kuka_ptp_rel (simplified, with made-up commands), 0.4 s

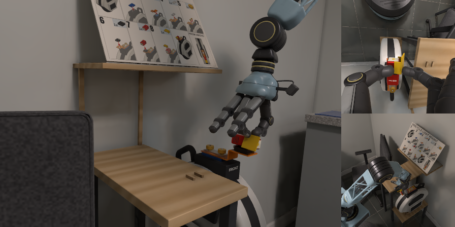R joints 55 33 41 126 -23 31 -74, 554 -136 896, 4 15 -99, 24 96 16, 17, tips 0 -21 158, 30 125 157, 0 19 160, -30 123 159. Torso joints 487. Base. Camera 307 559 1059, 60 -79 -15, -79 -61 3

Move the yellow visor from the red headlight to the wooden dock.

PTP_REL {A1 -0.10, A2 0.06, A3 -0.03, A4 -0.08, A5 -0.02, A6 0.02, A7 0.07}
GRIP(0.0)
SET_thumb({thumb_x 0.0, thumb_y 3.6, thumb_z -1.5})
SET_index({index_x 0.0, index_y -11.9, index_z 9.3})
SET_middle({middle_x 0.0, middle_y -5.3, middle_z -2.7})
SET_ring({ring_x 0.0, ring_y -11.3, ring_z 9.1})
